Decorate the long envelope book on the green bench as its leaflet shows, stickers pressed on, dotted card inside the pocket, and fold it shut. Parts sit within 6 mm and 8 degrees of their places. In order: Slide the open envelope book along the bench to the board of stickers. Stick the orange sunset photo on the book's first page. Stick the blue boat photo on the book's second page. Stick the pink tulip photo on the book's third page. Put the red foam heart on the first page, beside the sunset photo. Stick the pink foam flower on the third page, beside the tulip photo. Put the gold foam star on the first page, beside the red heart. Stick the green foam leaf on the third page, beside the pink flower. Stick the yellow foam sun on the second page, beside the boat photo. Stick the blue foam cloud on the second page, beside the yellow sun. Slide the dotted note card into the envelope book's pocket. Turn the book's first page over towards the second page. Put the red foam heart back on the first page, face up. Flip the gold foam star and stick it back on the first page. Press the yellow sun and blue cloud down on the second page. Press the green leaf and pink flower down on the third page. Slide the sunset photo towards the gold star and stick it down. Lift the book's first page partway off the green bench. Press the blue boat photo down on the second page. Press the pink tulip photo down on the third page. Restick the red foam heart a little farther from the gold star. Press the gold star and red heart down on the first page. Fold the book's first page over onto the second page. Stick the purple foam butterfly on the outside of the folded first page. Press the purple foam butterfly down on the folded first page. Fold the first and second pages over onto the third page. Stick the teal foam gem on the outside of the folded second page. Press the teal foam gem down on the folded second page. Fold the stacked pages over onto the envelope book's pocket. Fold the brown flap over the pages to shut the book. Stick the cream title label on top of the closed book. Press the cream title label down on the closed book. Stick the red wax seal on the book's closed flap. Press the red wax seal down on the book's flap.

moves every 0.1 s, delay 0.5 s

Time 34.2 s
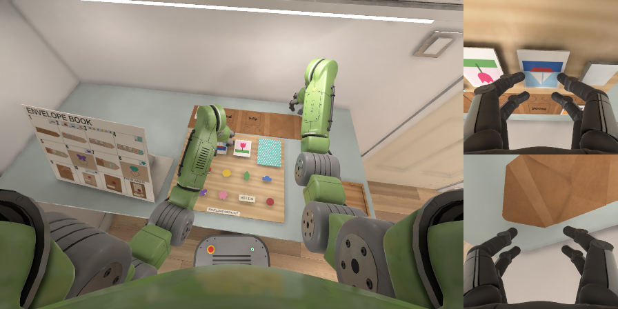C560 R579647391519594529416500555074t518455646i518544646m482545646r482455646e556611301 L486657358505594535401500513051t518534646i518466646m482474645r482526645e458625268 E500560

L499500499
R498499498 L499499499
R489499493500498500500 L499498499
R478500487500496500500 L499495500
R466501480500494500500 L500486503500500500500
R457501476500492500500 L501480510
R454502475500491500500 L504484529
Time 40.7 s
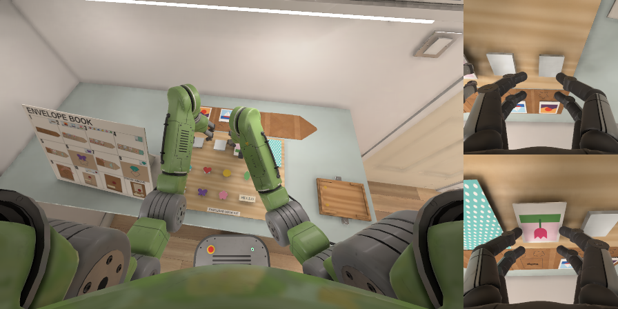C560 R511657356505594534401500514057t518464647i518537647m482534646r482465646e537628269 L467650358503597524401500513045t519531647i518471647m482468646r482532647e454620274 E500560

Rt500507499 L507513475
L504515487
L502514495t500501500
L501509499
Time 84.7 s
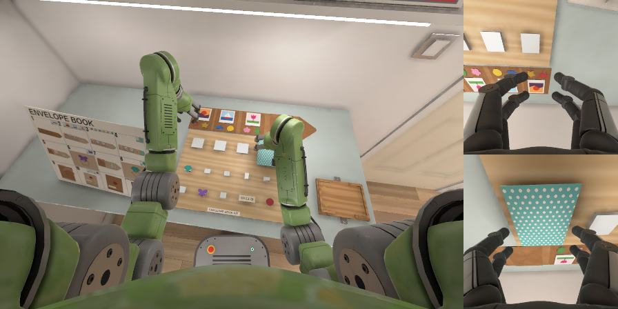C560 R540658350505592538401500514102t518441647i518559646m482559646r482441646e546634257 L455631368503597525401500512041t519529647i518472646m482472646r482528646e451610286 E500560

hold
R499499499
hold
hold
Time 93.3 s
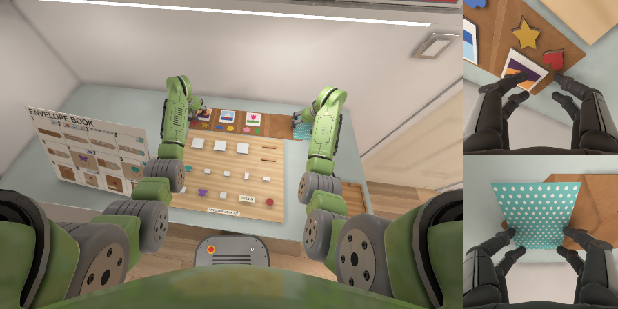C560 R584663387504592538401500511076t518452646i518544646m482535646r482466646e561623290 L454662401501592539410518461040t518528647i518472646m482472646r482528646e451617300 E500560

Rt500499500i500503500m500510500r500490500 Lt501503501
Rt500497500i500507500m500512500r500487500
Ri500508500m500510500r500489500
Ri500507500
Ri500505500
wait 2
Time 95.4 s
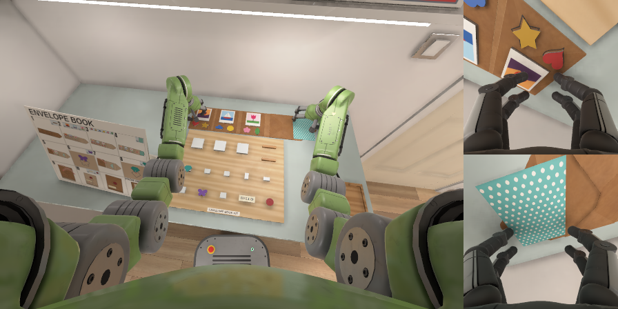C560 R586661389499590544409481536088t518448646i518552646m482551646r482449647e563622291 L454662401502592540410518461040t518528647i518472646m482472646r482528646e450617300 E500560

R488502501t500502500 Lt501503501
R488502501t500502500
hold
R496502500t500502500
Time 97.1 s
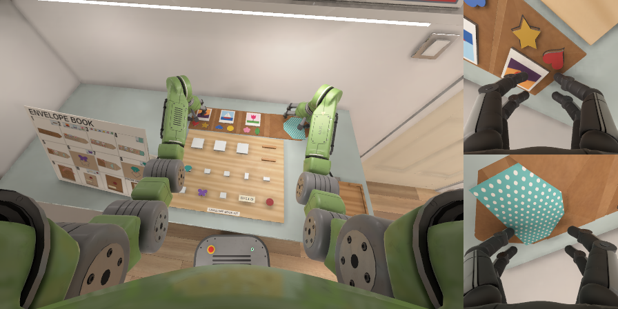C560 R574660391498589545411477540086t518450646i518551646m482551646r482449647e559623291 L454662401501592540410518461040t519528647i518472646m482472646r482528646e450617300 E500560

R489503500 L500502498
R494503500 L500498498500499499500t500502502
R497503499 L498495500500496499500
L495493503500492500500
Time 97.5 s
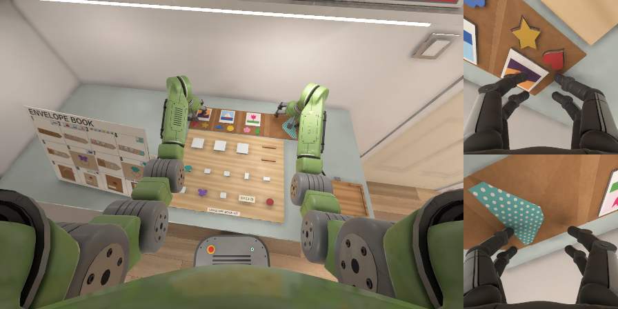C560 R564660393498589545411478540087t519449647i518551646m482551646r482449647e555624291 L454662400502592540410518461040t518528646i518472646m482472646r482528646e451618300 E500560

L491491506501487500500t500499500
Rt501503500 L490493507501485500500t500498499
L492497506500487500500
R499503499 L495502504500491500500
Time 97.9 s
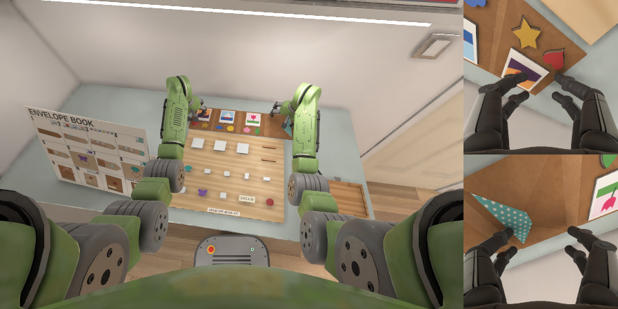C560 R560660393498589545411478540088t518448647i518551646m482551646r482449647e553624291 L454661400502592539410519460042t519529647i518472646m482472646r482528646e451617299 E500560

L497508501500495500500
L498512499
L499509499
hold
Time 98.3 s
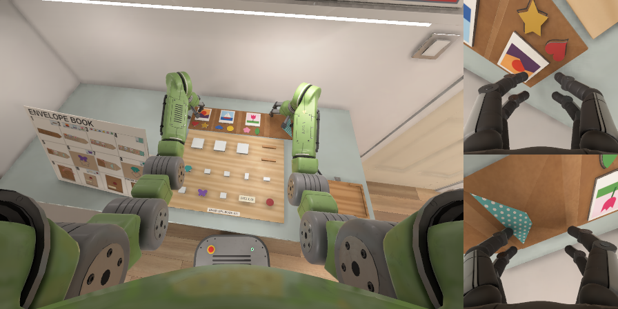C560 R560660393498589545411478540087t518449647i518551646m482551646r482449647e553624291 L450659403495592540419519445041t519528647i518472646m482472646r482528646e451615302 E500560

Rt500503500
Lt500501500
hold
L500500499
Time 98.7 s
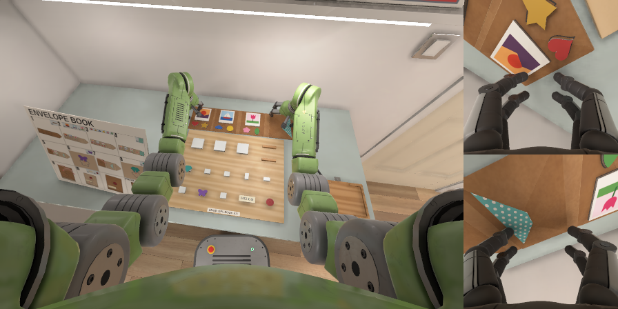C560 R560660393498589545411478540087t519449647i518551646m482551646r482449647e553624291 L449662404492592539423519439040t519528647i518472646m482472646r482528646e451615303 E500560

L500498500
L498493503t500502501
L497491505
Rt501501501 L497498503500501500500t500500501
L499508500t500499500
L500508499
L500503500
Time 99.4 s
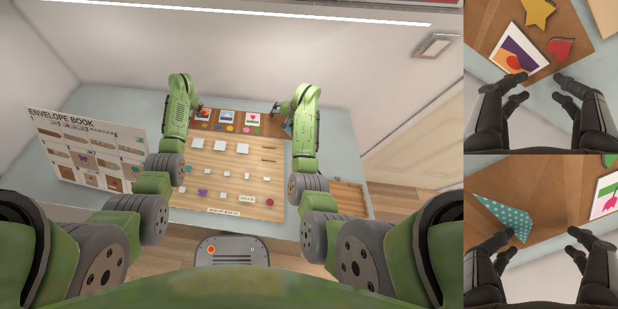C560 R560660393498589545411478540086t518450646i518551646m482551646r482449647e553624291 L449662404492592539423519439040t518528646i518472646m482472646r482528646e451615303 E500560

hold
hold
L502502498
L504502497
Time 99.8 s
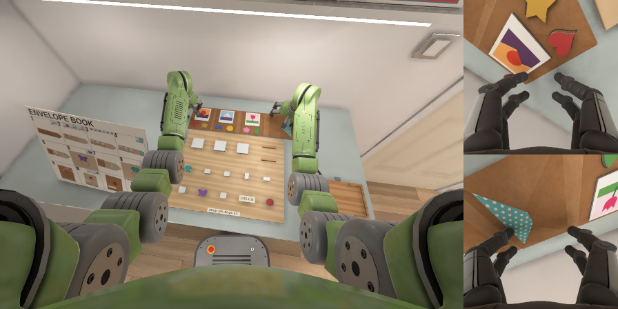C560 R560660393498589545411478540086t518449647i518551646m482551646r482449647e553624291 L448662405492592538422519440041t518528647i518472646m482472646r482528646e451614304 E500560

L505502496
Rt500501500 L506502496500499500500
L506502496
L505502496
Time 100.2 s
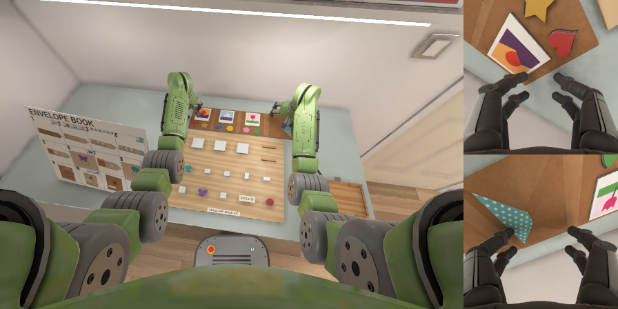C560 R560660393498589545411478540086t519449647i518551646m482551646r482449647e553624291 L448662406492592539422518440040t518528647i518472646m482472646r482528646e451613305 E500560

Lt501501500
L502501498
Rt501501500 L502497498500499499500
L503491498t501501500
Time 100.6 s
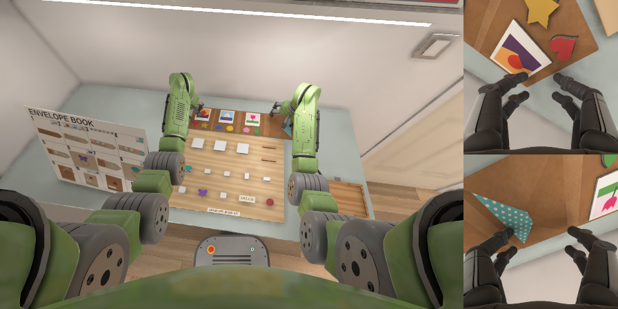C560 R560660393498589545411478540087t518449647i518551646m482551646r482449647e553624291 L450662404492592539422518440040t518527647i518472646m482472646r482528646e452614303 E500560

L504482498
L506475498t500498499
L510470498t500497499
L514470498t500496499
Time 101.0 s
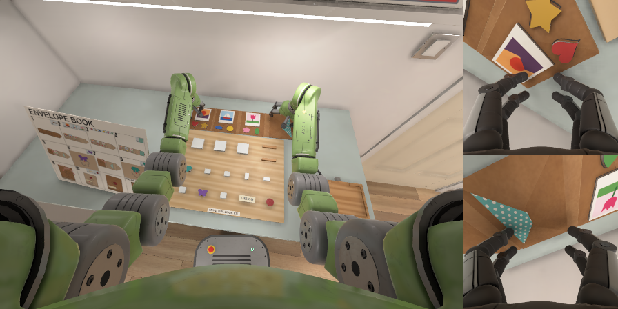C560 R560660393498589545411478540087t518449647i518551646m482551646r482449647e553624291 L451662404491592539422518440041t518529647i518472646m482472646r482528646e452615303 E500560

Rt500502500 L518471497t501495499
Rt500503500 L521473497t501494499
L525476496t501494499
L527479496t501494499
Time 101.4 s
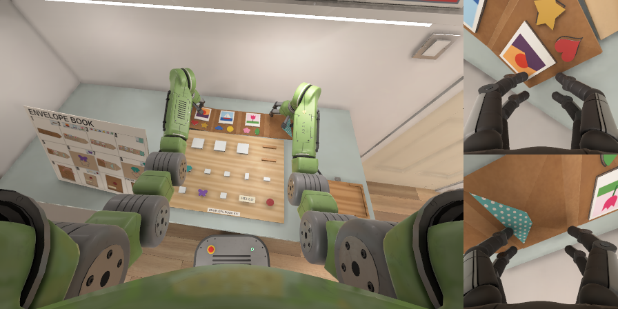C560 R560660393498589545411478540088t519448646i518551646m482551646r482449647e553624291 L452656403492592539423519439044t519531647i518472646m482472646r482528646e453613303 E500560

Rt501502501 L530484496
L532489496t501495500
L532492496t500498500
L533496495t500500501
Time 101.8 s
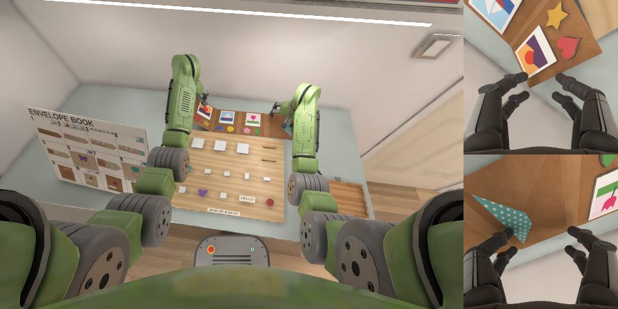C560 R560660393498589545411478540087t518449646i518551646m482551646r482449647e553624291 L458643403492592539423519439043t518531647i518472646m482472646r482528646e456610305 E500560

L533500496
L533505496t500502501
L532509496t500503501
Rt501500500 L530510496
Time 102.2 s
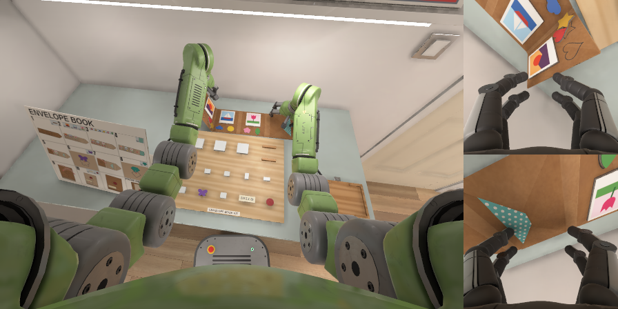C560 R560660393498589545411478540086t518450647i518551646m482551646r482449647e553624291 L470636402492592539423519439038t519526646i518472646m482472646r482528646e461606307 E500560

L528513495
L525515496
L521517497
L517519497
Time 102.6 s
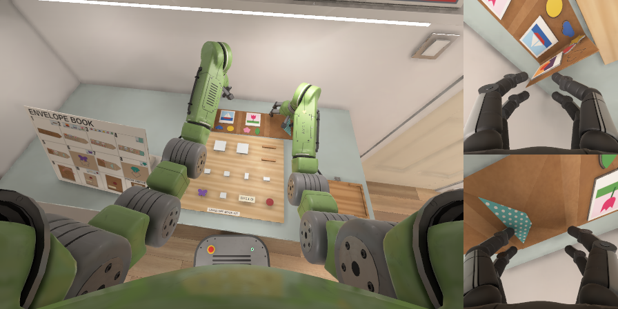C560 R560660393498589545411478540086t519450647i518551646m482551646r482449647e553624291 L485636400491592538423518439038t519526647i518472646m482472646r482528646e470604306 E500560

Rt500499500 L512522497
L507523498
L500523499
L496521499
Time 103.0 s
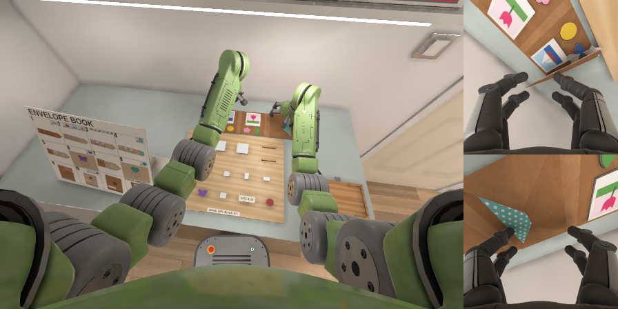C560 R560660393498589545411478540086t519450647i518551646m482551646r482449647e553624291 L497642398491592538423518439040t519527647i518472646m482472646r482528646e475605305 E500560

L496513499
hold
hold
hold
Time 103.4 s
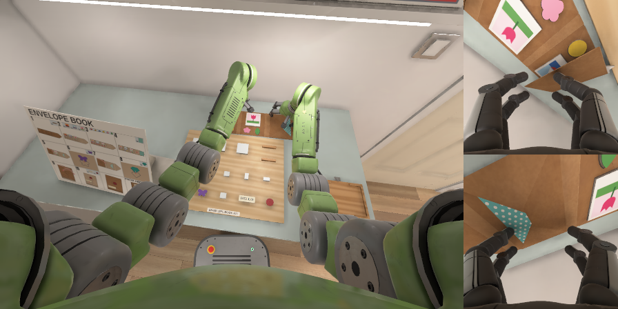C560 R559660393498589545411478540086t519449646i518551646m482551646r482449647e553624291 L502651398491592538423518439040t519527647i518472646m482472646r482528646e476607304 E500560

L499496499499504502500t500506500i500495500m500494500r500505500
L499493499498509505500t500508500i500493500m500492500r500507500
L499493498497513507500
Rt500499501 L500495497495515508500
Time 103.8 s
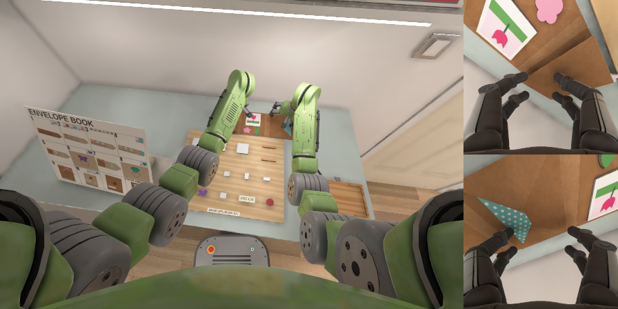C560 R560660393498589545411478540087t518449646i518551646m482551646r482449647e553624291 L501656398492592538423519439040t519527647i518472646m482472646r482528646e475609303 E500560

L500497497495516509500
L500499497495517509500
L500500497495517509500
Rt500499500 L500499497495516509500
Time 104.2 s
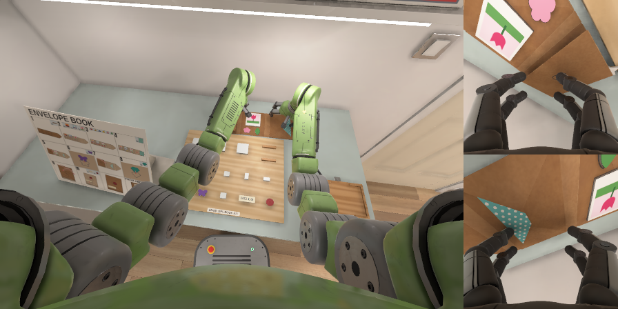C560 R559660393498589545411478540087t518449646i518551646m482551646r482449647e553624291 L501654397490592537416512448052t519534647i518466646m482466646r482534646e476607304 E500560

L499501496495516509500
L500501496495517509500
L500501497495517509500
L500503498495516509500e505489504
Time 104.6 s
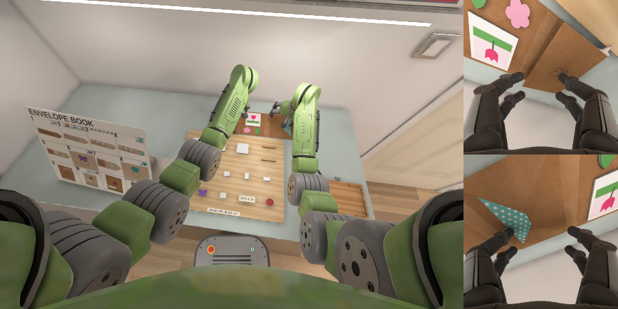C560 R559660393498589545411478540087t518449647i518551646m482551646r482449647e553624291 L501653397487593533406499467054t519535647i518465646m482465646r482535646e477605305 E500560

Rt501499500 L499506497495516509500
L500509497496516509500
L500512497496513508500
L500512498497510506500
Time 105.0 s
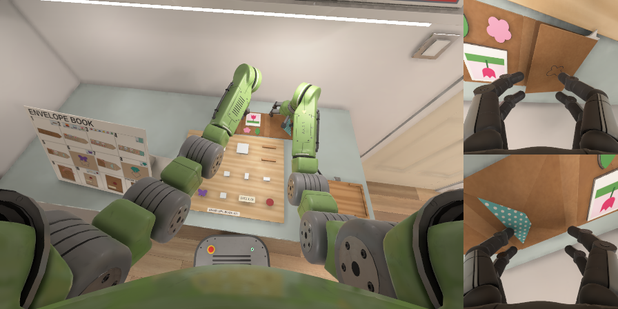C560 R559660393498589545411478540087t518449647i518551646m482551646r482449647e553624291 L501654395482594530402483495054t519535647i518465646m482465646r482535646e479601307 E500560

L499507499499506503500
hold
L499499499
Rt500498500
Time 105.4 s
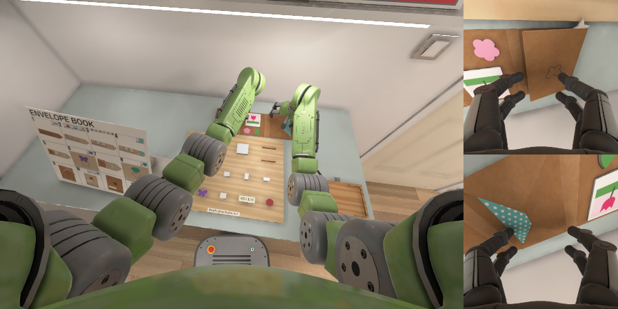C560 R559661393498589545411478540087t518449647i518551646m482551646r482449647e553624291 L501658394477593528405472516054t519535647i518465646m482465646r482535646e480600307 E500560

hold
L499500500500504500500
L499501501499507500500
L496501501500507500500
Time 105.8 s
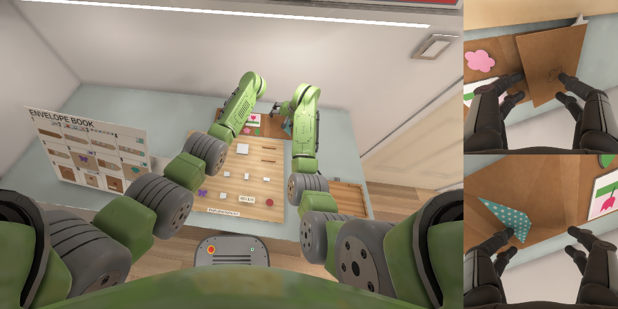C560 R559661393498589545411478540087t519449647i518551646m482551646r482449647e553624291 L500661394475593528408468523054t519535647i518465646m482465646r482535646e481600307 E500560

L494500501500505500500
L492497500
L492492501
L493488500
L493483499
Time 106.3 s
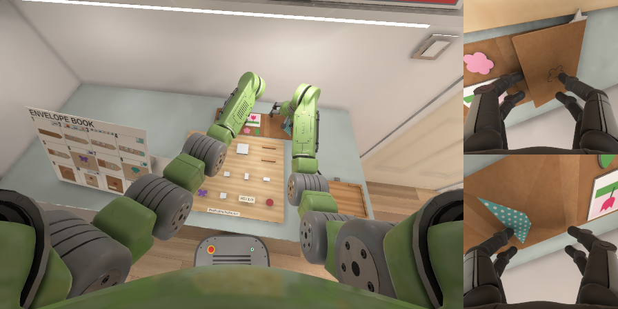C560 R559661393498589545411478540087t518449647i518551646m482551646r482449647e553624291 L500661395477593530410468530054t519535647i518465646m482465646r482535646e480601307 E500560

L491477500
L487474501
L482473501
Re500502499 L478474502e490491502
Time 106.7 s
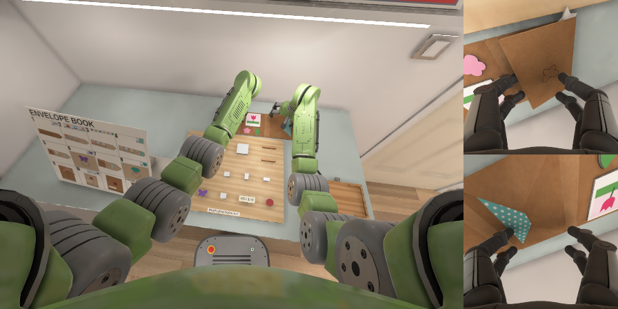C560 R559661393498589545411478540087t518449647i518551646m482551646r482449647e553624291 L497659395478593530411468532054t519535647i518465646m482465646r482535646e478602306 E500560

L475478502
L472480502
Rt501499500 L470483503
L468487503
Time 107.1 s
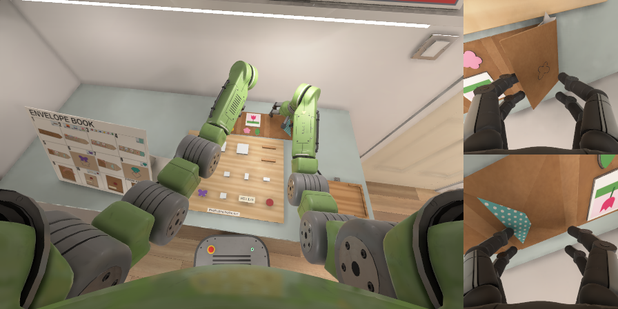C560 R559661393498589545411478540087t518449647i518551646m482551646r482449647e553624291 L492648396478593530411468532054t519535647i518465646m482465646r482535646e476601306 E500560

L467492503
L466497503
L466502503
L467506503
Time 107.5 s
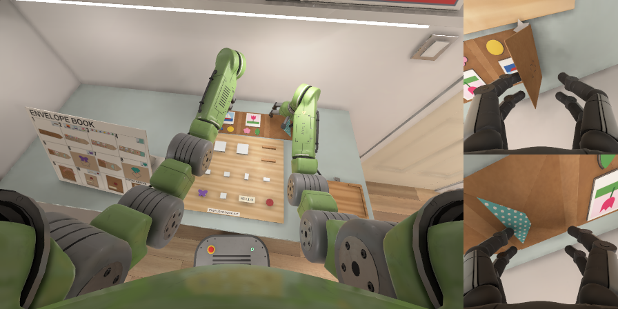C560 R559661393498589545411478540087t518449647i518551646m482551646r482449647e553624291 L481640397478593530411469532054t519535647i518465646m482465646r482535646e470599307 E500560

L468510502
L470514502
L473518502
L475521502
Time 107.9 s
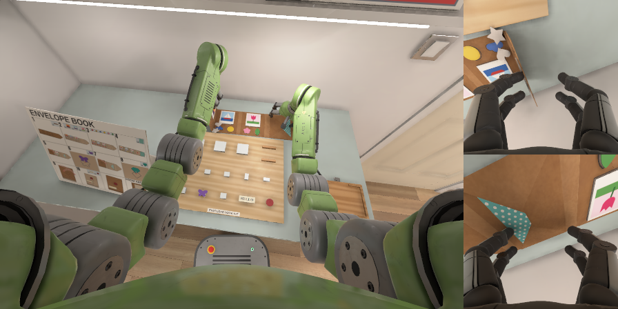C560 R560661393498589545411478540087t519449646i518551646m482551646r482449647e553624291 L468638399478593530411469532054t519535647i518465646m482465646r482535646e465599307 E500560

L479523501
L484523501
L488522500
L492519500
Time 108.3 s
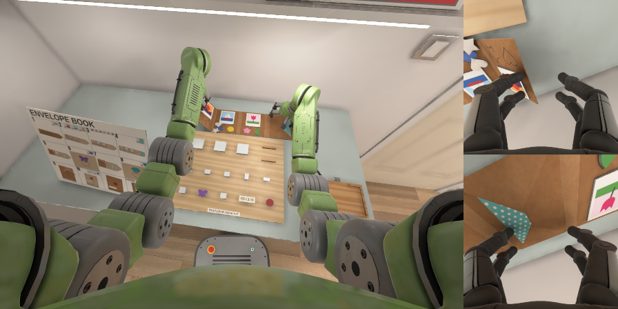C560 R560661393498589545411478540087t519449646i518551646m482551646r482449647e553624291 L455643400478593530411469532054t519535647i518465646m482465646r482535646e459602307 E500560

L496515500
L497512499
L498511499
L498510499
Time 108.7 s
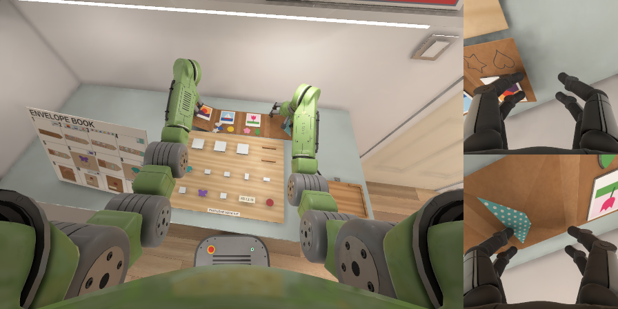C560 R560661393498589545411478540087t519449646i518551646m482551646r482449647e553624291 L447653401478593530411469532054t519535647i518465646m482465646r482535646e455606306 E500560

L499506499
hold
hold
hold
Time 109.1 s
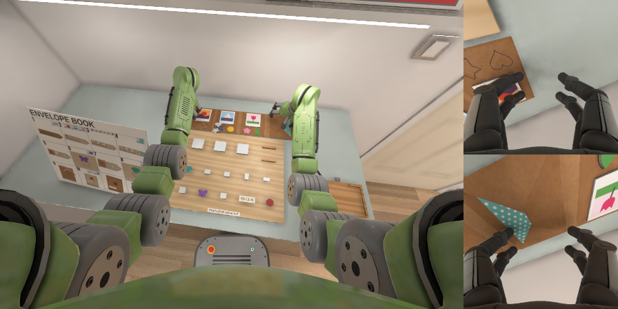C560 R560661393498589545411478540087t519449646i518551646m482551646r482449647e553624291 L445660401478593530411468532054t519535647i518465646m482465646r482535646e454608306 E500560

L500498499t500494500i500505500m500505500r500495500
L501495499t500488500i500511500m500511500r500489500
L503490499i500511500m500512500r500489500
L508486498500499498500t500496499i500506499m500506499r500494499
Rt500499501 L517489496499494493500t500498500i500501500m500501500r500499500
L526495494497491489500t500498500i500501500m500501500r500499500
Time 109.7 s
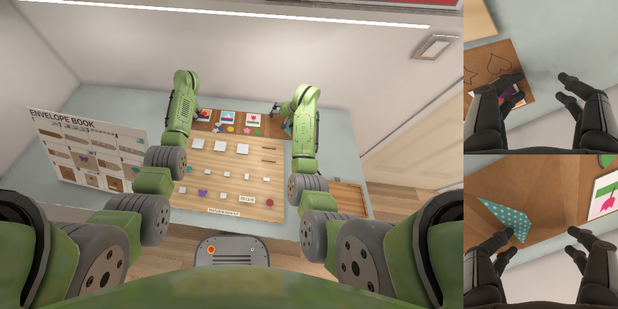C560 R560661393498589545411478540087t519449646i518551646m482551646r482449647e553624291 L445662401478593530411468532054t519535647i518465646m482465646r482535646e453609305 E500560

L532498493496489486500t500494499i500506499m500506499r500494499
L536499492497488485500t500499500i500501500m500501500r500499500
L536500491497488485500t500498500i500502500m500502500r500498500
L536500491496489485500t500502501i500499501m500499501r500501501
